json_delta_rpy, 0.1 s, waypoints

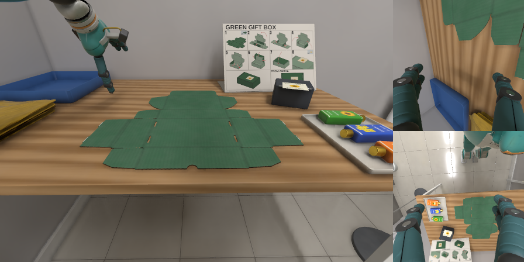R 309 -207 427, 0 0 -100, 0 100 0, 126, tips 0 -75 146, 12 74 147, -12 74 147. L 751 243 145, 68 -1 -73, -73 8 -68, 126, tips 0 75 145, 12 -74 147, -12 -74 147. Base. Head 0 30. Camera 198 0 240, 87 0 -50, 0 -100 0

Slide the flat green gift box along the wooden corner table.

{"right": {"position": {"x": -1.0, "y": 0.2, "z": 1.2}, "rotation": {"roll": 0.0, "pitch": -0.2, "yaw": -0.1}}, "left": {"position": {"x": -10.9, "y": 0.5, "z": -13.6}, "rotation": {"roll": -2.3, "pitch": 4.2, "yaw": 4.4}, "thumb": {"thumb_x": 0.0, "thumb_y": 0.1, "thumb_z": 0.0}}, "base": {"forward": 0.2, "left": -0.2, "turn_left": 0.0}, "head": {"pan": 0.1, "tilt": -0.6}}
